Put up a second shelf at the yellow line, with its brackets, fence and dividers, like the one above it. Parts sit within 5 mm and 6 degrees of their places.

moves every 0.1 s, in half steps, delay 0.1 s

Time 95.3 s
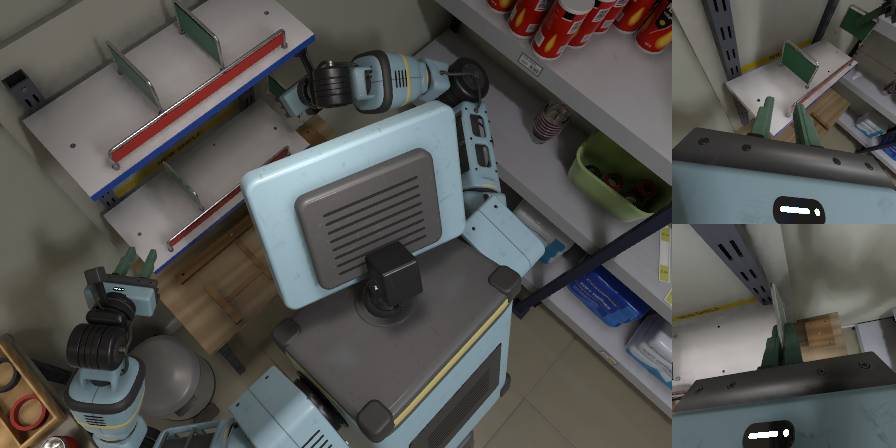C568 R482750421454577544570501572004e577737424 L422749333508545589600501490028e423790243

R427502427e412484477
R429504426e414484472
R433506431e418488468
R439508437
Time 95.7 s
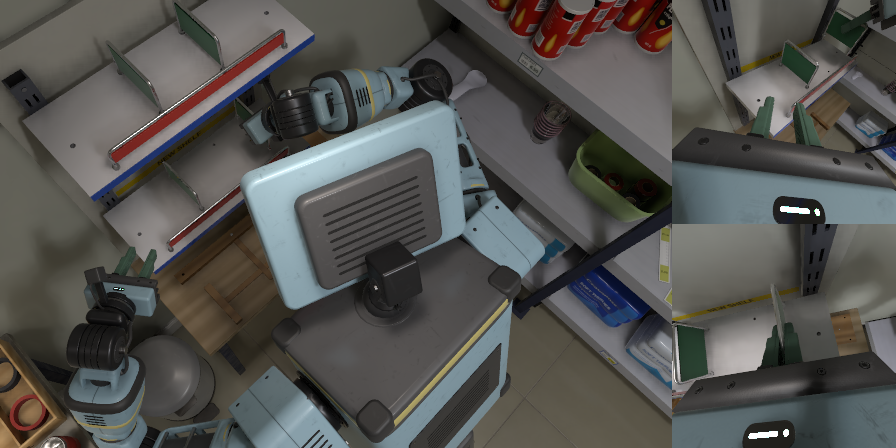C568 R468751407454577544570501572004e557733420 L422749333508545589600501490028e423790243

R450510449
R463516463
R479516477501500502500
R490514489
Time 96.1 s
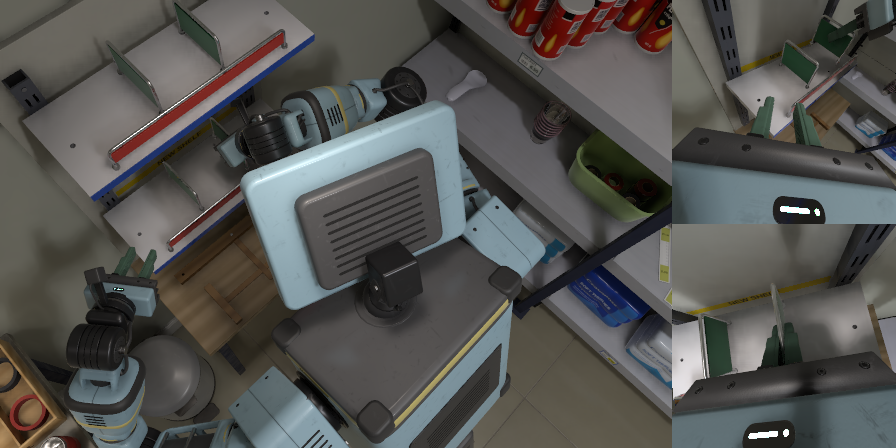C568 R456754395454577544570501572004e544733414 L422749333508545589600501490028e423789242

R496510497
R500506500
hold
hold
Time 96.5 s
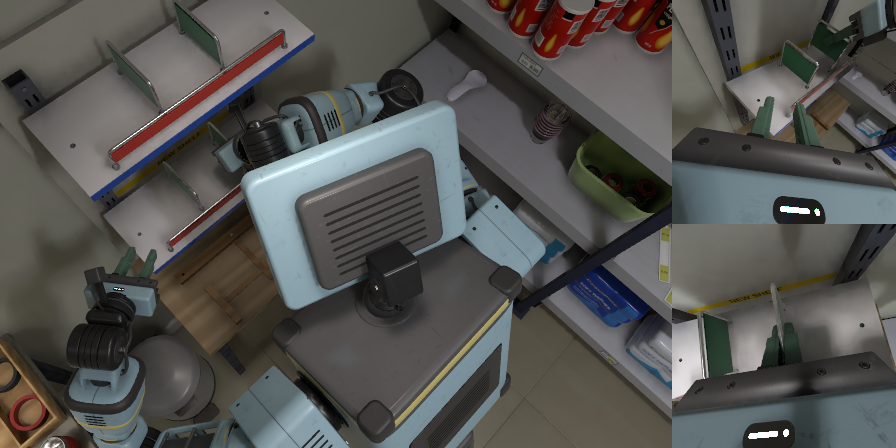C568 R455756394453577544570501572004e542734413 L422749333508545589600501490028e423789242

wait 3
R499502503
R497504504499500498500
R496508506501498497500
R496508506501498497500
R497508504
